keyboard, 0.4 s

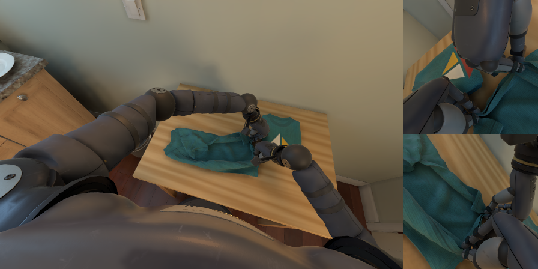R 235 606 216, 2 98 -18, -15 18 97, 0, tips 16 41 125, 22 53 127, 3 46 125, -13 47 121, -28 49 110. L 241 628 333, -10 99 3, -96 -11 25, 0, tips 15 -43 124, 22 -52 126, 3 -46 124, -13 -47 122, -28 -49 109. Camera 1430, 0 87 49, 100 0 0

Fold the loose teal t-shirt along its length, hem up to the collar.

R> f11 w6 k4 e4 l1
